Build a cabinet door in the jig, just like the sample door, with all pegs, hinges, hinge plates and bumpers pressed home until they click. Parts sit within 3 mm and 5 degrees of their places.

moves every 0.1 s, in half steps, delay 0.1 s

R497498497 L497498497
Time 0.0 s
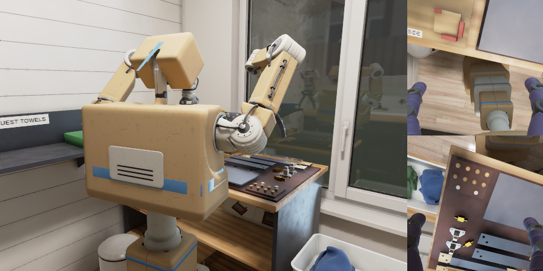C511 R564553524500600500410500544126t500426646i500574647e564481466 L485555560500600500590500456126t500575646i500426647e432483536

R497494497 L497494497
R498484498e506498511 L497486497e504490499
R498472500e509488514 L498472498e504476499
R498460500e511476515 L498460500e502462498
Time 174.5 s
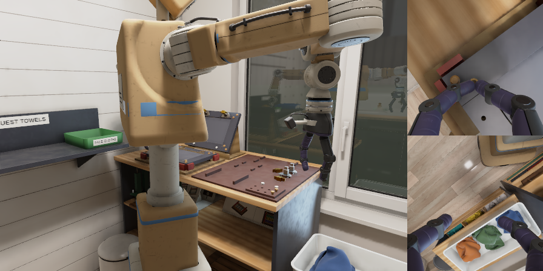C511 R571557416500600500484500599061t500461646i500538647e558476366 L427595637491593536597500524008t500514645i500489645e407482594

L597480449500526500500i500495501
L615490441500532500500
L616496437500532500500
L615498432500534500500
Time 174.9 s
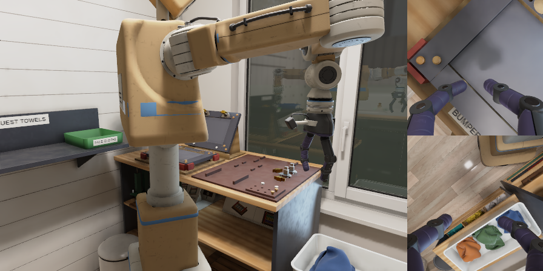C511 R571557415500600500484500599061t500461646i500538647e558476366 L447592627498593538600500505022t500520646i500481647e414483598

L615498429500534500500
L610498425500534500500
L610498423500534500500
L611500421500534500500
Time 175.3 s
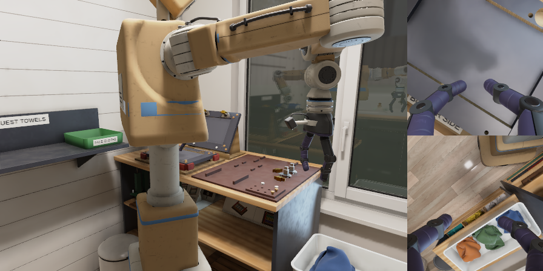C511 R571557415500600500484500599061t500461646i500538647e558476366 L468592615506593537599500484022t500520646i500481647e425488603

L607500421500534500500
L603502418500534500500e629536507
L604502416500534500500e638530497
L604502414500534500500e641528483
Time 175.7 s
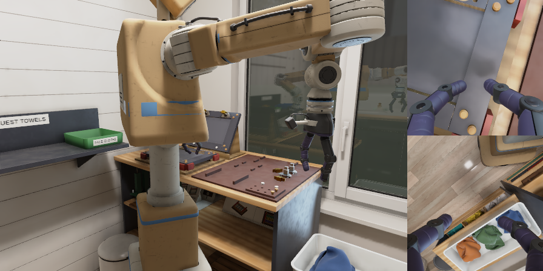C511 R571557415500600500484500599061t500461646i500538647e558476366 L490593599515593534592500460022t500520646i500481647e448496607

L603502412500534500500e633528471
L596502412500534500500e621522460
L597502408500534500500e615520451
L593502407500534500500e604516444
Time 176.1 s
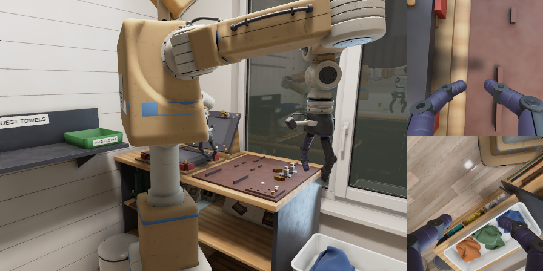C511 R571557415500600500484500599061t500461646i500538647e558476366 L515594579524593529577500437022t500520646i500481647e481502599

L592502403500536500500e595514438
L590502405500536498500e583510436
L591504401498536498500
L589504400498534500500
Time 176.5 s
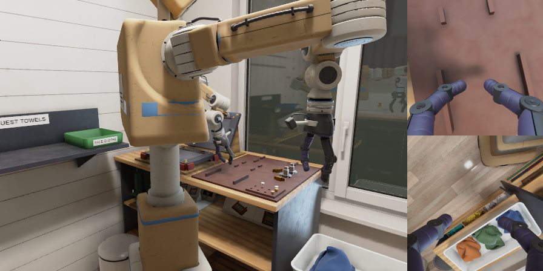C511 R571557415500600500484500599061t500461646i500538647e558476366 L534595559530593523559501419022t500520646i500481647e499505586

L587504398498534500500
L584504395500534498500
L579504396500534498500
L578506394498534498500
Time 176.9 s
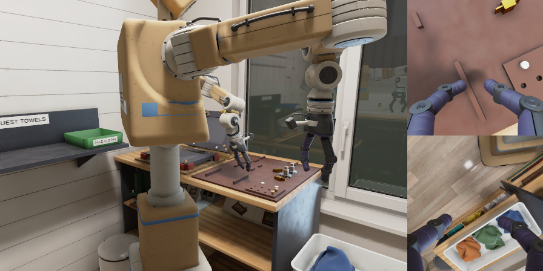C511 R571557415500600500484500599061t500461646i500538647e558476366 L553597538534593515538501408022t500520646i500481647e511507569

L576508394498534498500
L568508400498532498500
L558508408498528498500
L544508428498522498500
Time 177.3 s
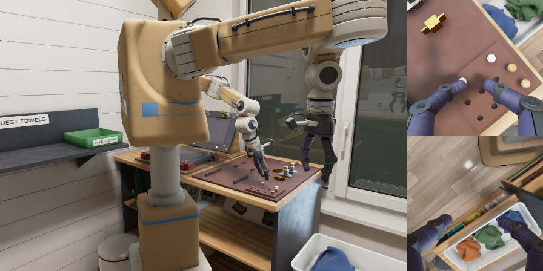C511 R571558415500600500484500599061t500461646i500538647e558476366 L567598518536593507519501402022t500520646i500481647e517508555

L527508452498516498500
L511506478
hold
hold
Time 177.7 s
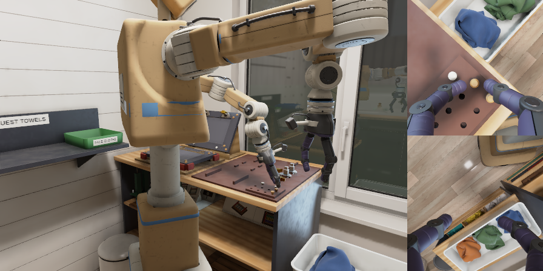C511 R571558415500600500484500599061t500461646i500538647e558476366 L574601506537593502507500400022t500520646i500481647e519509543

L497496503500500500500
hold
hold
L498498502
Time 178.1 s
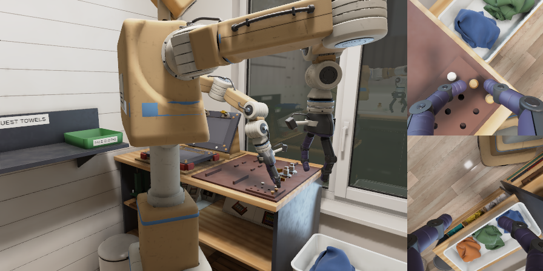C511 R571557415500600500484500599061t500461646i500538647e558476366 L574601506537593502507500400022t500520646i500481647e519509543

hold
L495502503
L495512503
L497520505
L497522503
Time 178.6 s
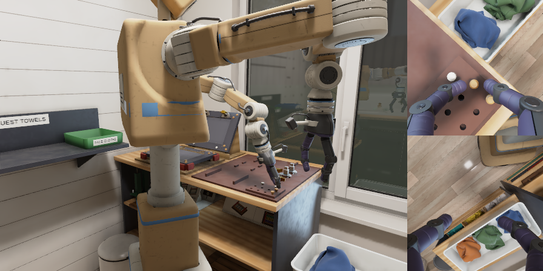C511 R571557415500600500484500599061t500461646i500538647e558476366 L574603507537593502507500400022t500520646i500481647e518510543

L498518502
L496514501
L496508501t500494500i500505500
hold
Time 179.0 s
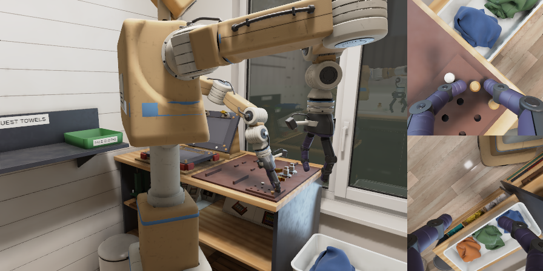C511 R571557415500600500484500599061t500461646i500538647e558476366 L574607507537593502507500400022t500519646i500481647e518512542

Li500505500
Lt500494498i500508497
Lt500486494i500520491
Lt500485494i500520491
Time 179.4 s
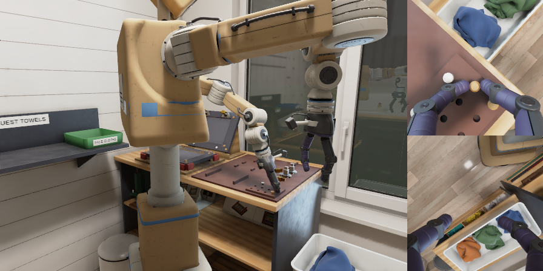C511 R571558415500600500484500599061t500461646i500538647e558476366 L574607507537593502507500400012t500514646i500486646e518512542

L495496503t500487494i500518492
L495488503
L495476503t500490496i500515494
L496466501t500494498i500509497
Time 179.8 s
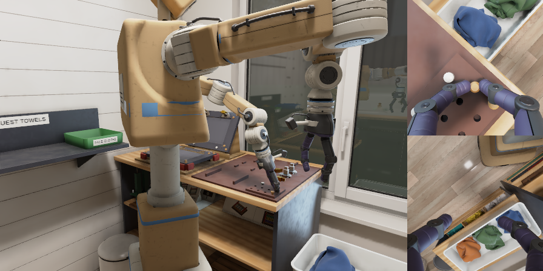C511 R571558415500600500484500599061t500461646i500538647e558476366 L574606507537593502507500400008t500513645i500487646e518511542

L489464512500498500500t500495499i500507498
L477468532500492500500t500495498
L459474559500486500500i500508497
L442480582500480500500i500509497
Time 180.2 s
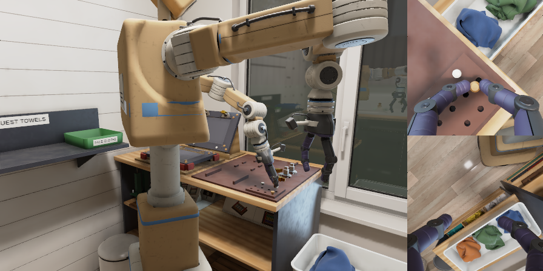C511 R571558414500600500484500599061t500461646i500538647e558476366 L572600510538593503509500400010t500513646i500487646e518508547

L430484598500476500500t500494497i500510496
L424486606502474500500t500493497i500511496
L422490608502472502500t500492497i500512495
L422490606500472502500t500490496i500515494
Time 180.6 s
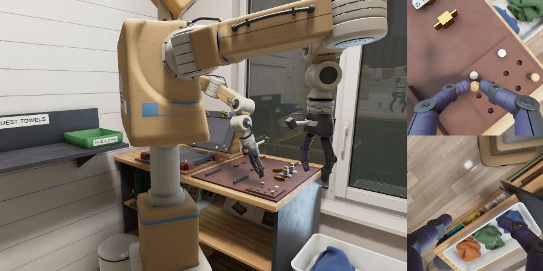C511 R571557415500600500484500599061t500461646i500538647e558476366 L559597528537592509524500403009t500513645i500487646e513506566

L424492606500472502500
L424492608502474500500
L422494606502474500500
L422494608500472502500
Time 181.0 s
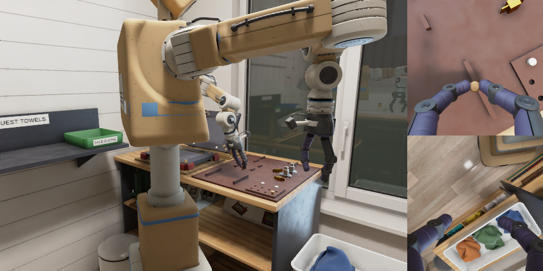C511 R571557415500600500484500599061t500461646i500538647e558476366 L542595552534592517544500410009t500513645i500487646e498504587

L421494610500472502500
L424494606500474500500
L424494605502474500500t500494498i500509496
L424494605502472500500t500497499i500505498
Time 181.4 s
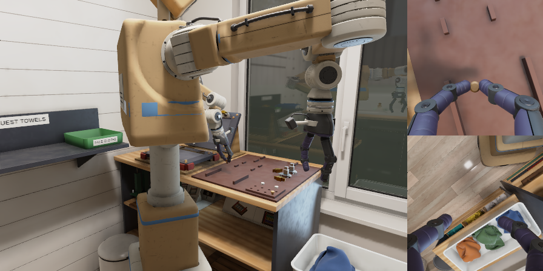C511 R571557415500600500484500599061t500461646i500538647e558476366 L526594575530593523561500420009t500513645i500487646e478501601

L424494606500472500500
L424496605500474500500i500506498
L424496605500474500500
L424494605500474500500
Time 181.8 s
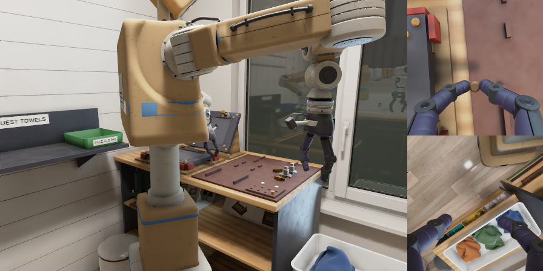C511 R571557415500600500484500599061t500461646i500538647e558476366 L513593594526593528573500432010t500513646i500486646e460498606

L424494606500472500500
L427494603500474500500
L425496603502474500500
L424496605502474500500
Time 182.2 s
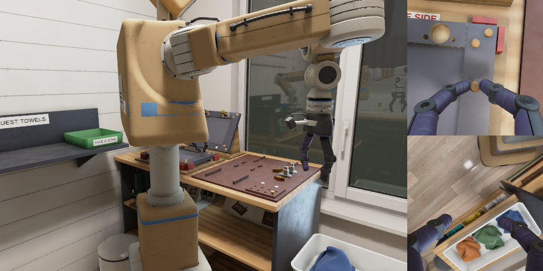C511 R571557415500600500484500599061t500461646i500538647e558476366 L496593619519593532586500449010t500513646i500486646e438492607

L424496606500472500500
L424494605500474498500
L425494603500474498500
L424496605502474500500
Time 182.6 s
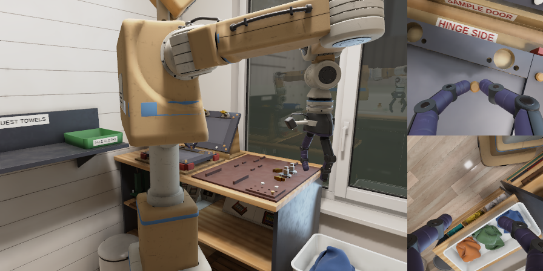C511 R571557415500600500484500599061t500461646i500538647e558476366 L482593638514593535593500464010t500513646i500486646e432490606

L425498603502474500500t500495498i500508497
L424498605502472500500t500494498i500509497
L428498599502474500500t500493498i500511496
L433500592502476500500t500492497i500512495
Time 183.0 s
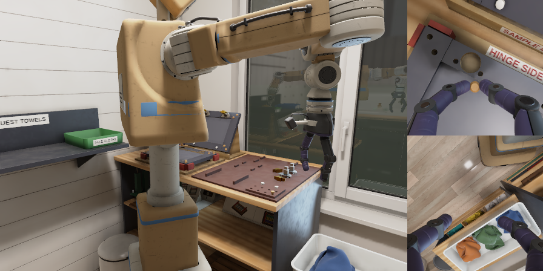C511 R571557415500600500484500599061t500461646i500538647e558476366 L466593660507593537598500482010t500513646i500487646e432491606

L445502576502480500500t500491497i500513495e553528509
L460504553502486500500t500491496i500514494
L478502534502490500500i500513495
L487502512t500493497i500512496
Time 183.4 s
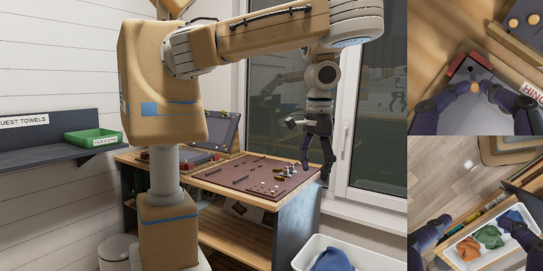C511 R571557415500600500484500599061t500461646i500538647e558476366 L454594678501593537600500497009t500513646i500487646e442497607

Lt500496498i500508497
Lt500498499i500505498
hold
Lt500496499
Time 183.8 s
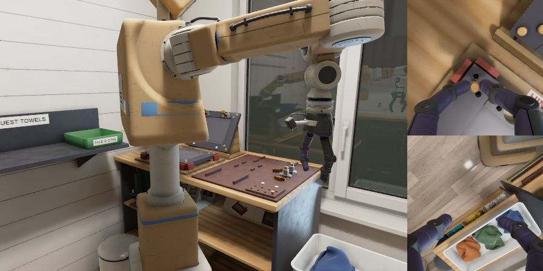C511 R571557415500600500484500599061t500461646i500538647e558476366 L454595679501593538600500499010t500514646i500487646e443497607

L500498498i500506498
L500500508
L500502518t500495498
L501504515
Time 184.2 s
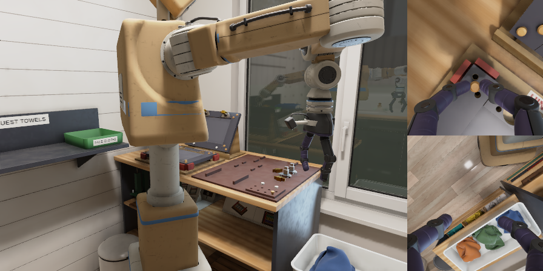C511 R571557415500600500484500599061t500461646i500538647e558476366 L454595680501593537600500499010t500514646i500487646e444498607

L501504504
L498502498t500496499
L497502495i500506498
L497504495
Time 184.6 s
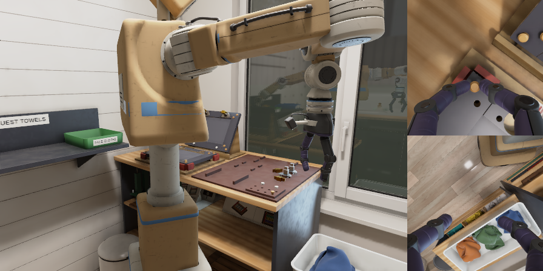C511 R571557415500600500484500599061t500461646i500538647e558476366 L454597682501593537600500498010t500513646i500486646e448503606

L499506496t500497499i500504499
Lt500499500i500501500
Lt500501500i500499500
Lt500503500i500497500
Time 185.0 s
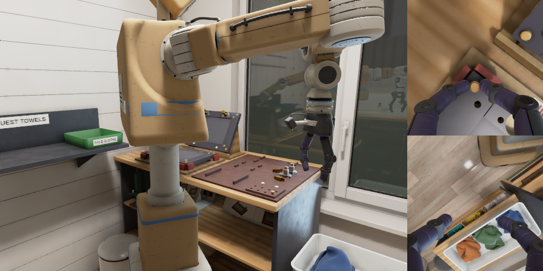C511 R571557415500600500484500599061t500461646i500538647e558476366 L454598682501593538600500498012t500514647i500485647e449504606

Lt500503500
Li500498500
Lt500502500
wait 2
L498488498
L498480498
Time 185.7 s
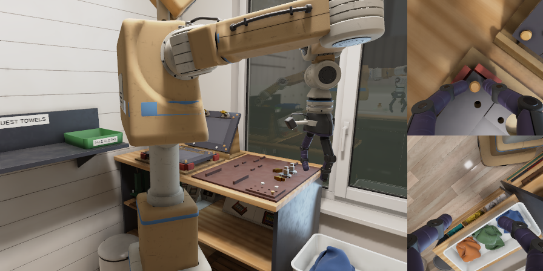C511 R571557415500600500484500599061t500461646i500538647e558476366 L454598682500593538600500499018t500518646i500483647e449504606

L499478496
L499480496
L499486496
L499492496
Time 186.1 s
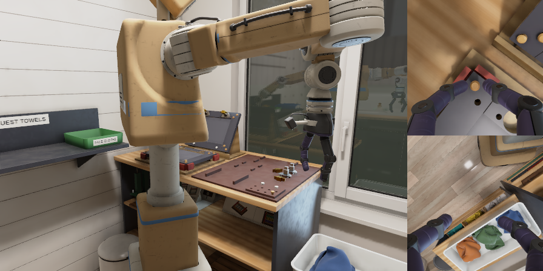C511 R571557415500600500484500599061t500461646i500538647e558476366 L454595682501593538600500498018t500518646i500483647e447501606

hold
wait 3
L498494498
hold
L499494496
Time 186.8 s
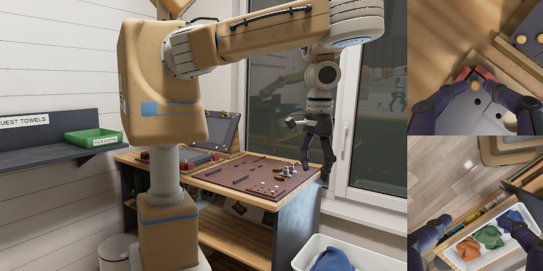C511 R571557415500600500484500599061t500461646i500538647e558476366 L454594682500593538600500499018t500518646i500483647e447500606

hold
hold
Lt500494500i500505500
hold
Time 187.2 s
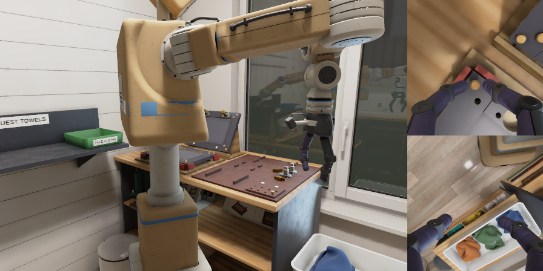C511 R571557415500600500484500599061t500461646i500538647e558476366 L454594682501593538600500498016t500517646i500484647e447500606

Lt500494500i500505500
Lt500494500i500505500
Lt500494500i500505500
Lt500494500i500505500
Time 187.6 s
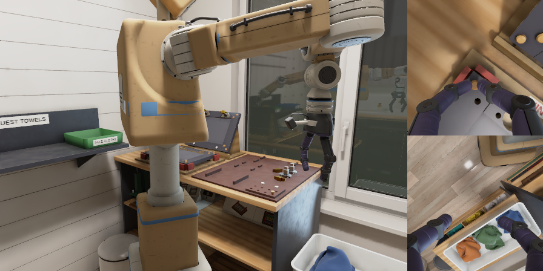C511 R571557415500600500484500599061t500461646i500538647e558476366 L454594682501593538600500498001t500508647i500490647e447500606

Li500506500
L498504498t500495498i500506498
L499514496t500486493i500520490
L499518494t500490496i500513494
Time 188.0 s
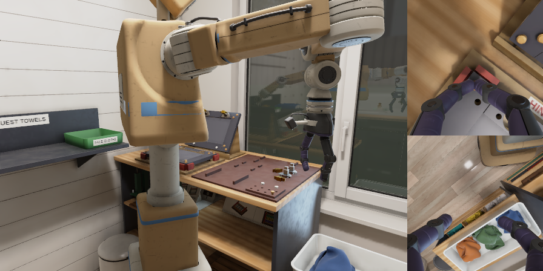C511 R571557415500600500484500599061t500461646i500538647e558476366 L454595682501593538600500498000t500506647i500492647e447501606

L497520493t500492497i500511496
L497522493i500510496
L497526493
Li500511495
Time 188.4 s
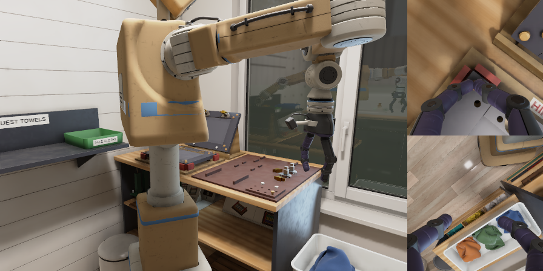C511 R571557415500600500484500599061t500461646i500538647e558476366 L454598682501592538600500499000t500505646i500491648e449504606

hold
Lt500492497i500514494
hold
L497516493t500490496i500516493
L497522493t500490495i500518492
L495526493t500489495i500519491
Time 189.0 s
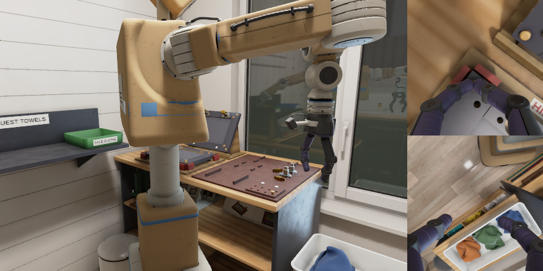C511 R571558414500600500484500599061t500461646i500538647e558476366 L454598682501592539600500499000t500505646i500491648e449506605

L495528493t500488494i500520490
L497524493i500520490
L497506493t500494496i500513493
L500486492t500506499i500500497
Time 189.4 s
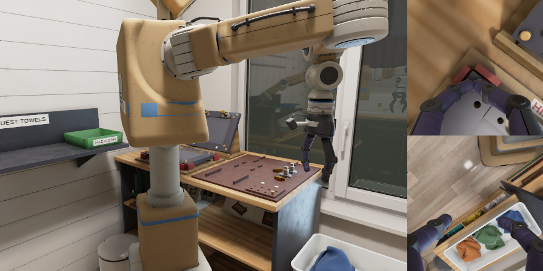C511 R571558414500600500484500599061t500461646i500538647e559476367 L454598682501592539600499499000t500505646i500491647e449506605

L507470479498506502500t500514500i500491499
L521460458500512500500t500514501i500489500
L539466424500520500500
L556478400500528500500i500496501
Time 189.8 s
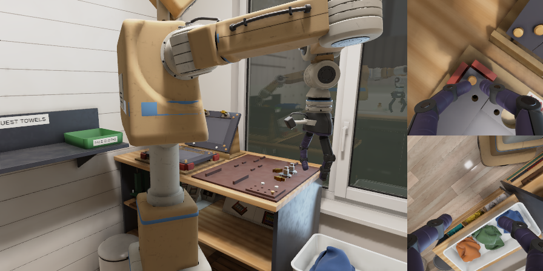C511 R571557415500600500484500599061t500461646i500538647e558476366 L457594677502592538600500493018t500518646i500483646e438493607

L567488389498532500500i500499500
L571494386498534500500
L569496386498534500500
L569496386498534500500
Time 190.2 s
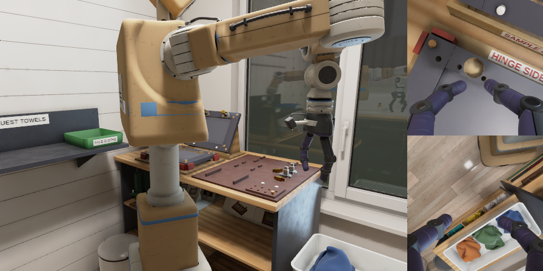C511 R571557415500600500484500599061t500461646i500538647e558476366 L469592657509592537597501474022t500520646i500481647e430490605

L568498384498534500500
L568500384498534500500
L570502384498534500500
L569500386498534500500
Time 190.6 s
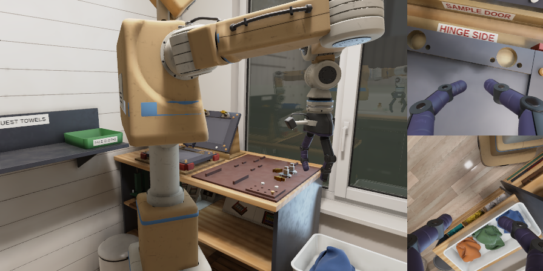C511 R571557415500600500484500599061t500461646i500538647e558476366 L486592631519592533586501449022t500520646i500481646e431490605

L570500384498534500500
L570502384498534500500e565518510
L569502386498534500500e578518508
L569500386500536500500e589518505
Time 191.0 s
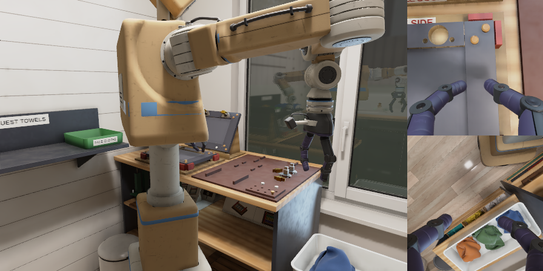C511 R571557415500600500484500599061t500461646i500538647e558476366 L499593610525593528573500432022t500520646i500481646e439493607

L570502384500536500500e600520499
L569502386500534500500
L572502384498534500500
L567502388498532500500
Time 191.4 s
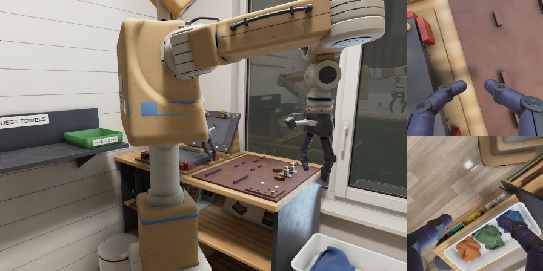C511 R571557415500600500484500599061t500461646i500538647e558476366 L514593587531593521554501416022t500520646i500481646e459497606

L569504386500534500500
L569504386500534500500
L569502386500534500500e609516439
L569502386500534500500e602512432
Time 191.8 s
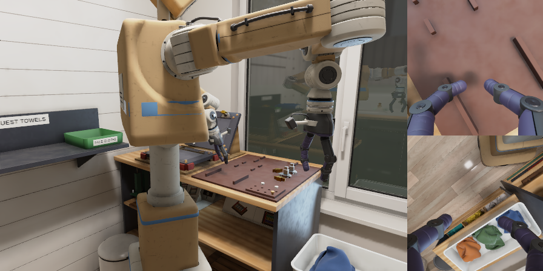C511 R571557415500600500484500599061t500461646i500538647e558476366 L528595564535593513533500406022t500520646i500481646e481502599

L569502388500534498500e589512429
L570504384498536500500e580512423
L569504386498534500500
L569504390498534500500
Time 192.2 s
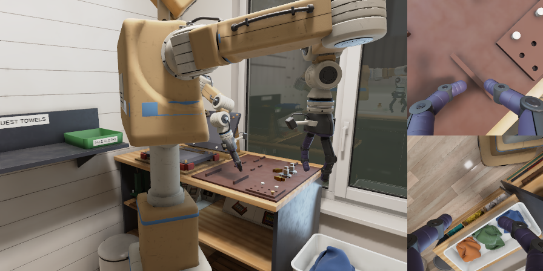C511 R571557415500600500484500599061t500461646i500538647e558476366 L543596540537593504509500400022t500520646i500481646e501505584

L569506388500534498500
L568506392500534498500
L563506397498532498500
L557508408498528500500
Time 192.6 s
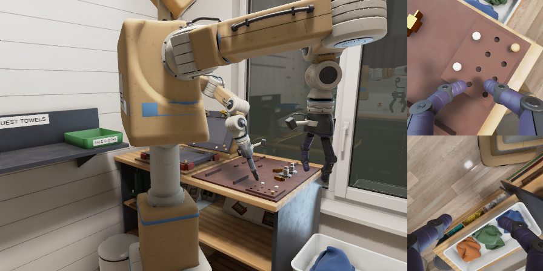C511 R571558415500600500484500599061t500461646i500538647e558476366 L560598514537593494482501402022t500520646i500481646e515507561

L544508430498522500500
L531508451498516498500
L513504478
hold
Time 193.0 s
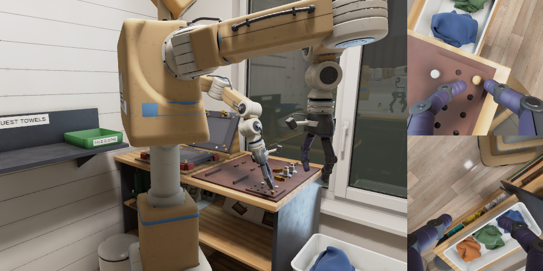C511 R571558415500600500484500599061t500461646i500538647e558476366 L568600500535593488468500405022t500520646i500481646e518508550

L497498503
hold
hold
hold
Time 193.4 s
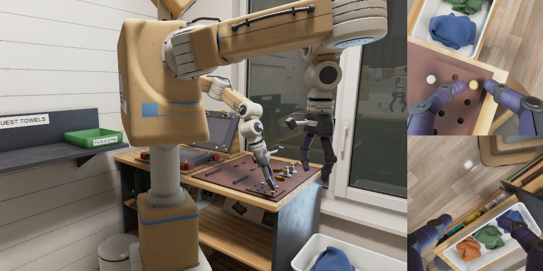C511 R571557415500600500484500599061t500461646i500538647e558476366 L568601500536593488468500405022t500520646i500481646e518508550

L497498503
L495500505
L495500505
hold
L498496502
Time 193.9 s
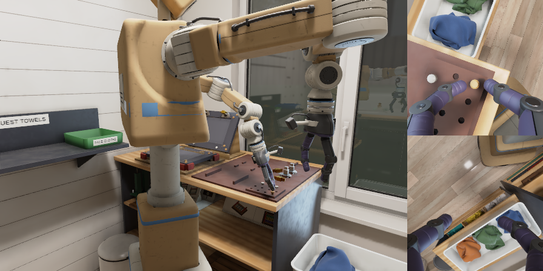C511 R571558415500600500484500599061t500461646i500538647e558476366 L568601501536593488468500405022t500520646i500481646e518508550

hold
L498498502
L498508502500502500500
L496516501
L498520502502500500500
